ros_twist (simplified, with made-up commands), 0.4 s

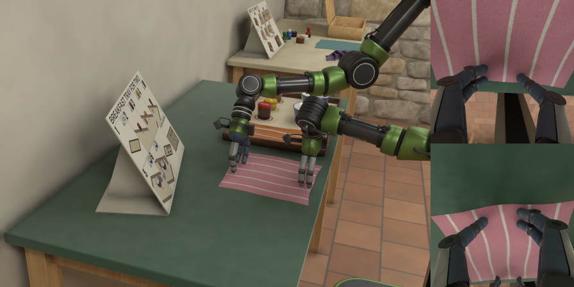R 579 89 19, 0 0 -100, -5 -100 0, 48, tips 0 -33 145, 12 32 146, -12 32 146. L 358 101 19, 0 0 -100, -4 -100 0, 49, tips 0 33 145, 12 -32 146, -12 -32 146. Base. Camera 239 1415 696, 27 -87 -41, -95 -31 4

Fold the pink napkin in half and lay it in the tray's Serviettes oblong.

right_twist: {linear: {x: 0.001, y: -0.001, z: -0.005}, angular: {x: 0.00, y: 0.00, z: 0.00}}
right_gripper: {position: 0.048}
right_thumb: {thumb_x: 0.000, thumb_y: 0.000, thumb_z: 0.000}
right_index: {index_x: 0.000, index_y: 0.000, index_z: 0.000}
right_middle: {middle_x: 0.000, middle_y: 0.000, middle_z: 0.000}
left_twist: {linear: {x: 0.000, y: -0.001, z: -0.011}, angular: {x: 0.00, y: 0.00, z: 0.00}}
left_gripper: {position: 0.049}
left_thumb: {thumb_x: 0.000, thumb_y: 0.000, thumb_z: 0.000}
left_index: {index_x: 0.000, index_y: 0.000, index_z: 0.000}
left_middle: {middle_x: 0.000, middle_y: 0.000, middle_z: 0.000}
cmd_vel: {linear: {x: 0.000, y: 0.000}, angular: {z: 0.000}}
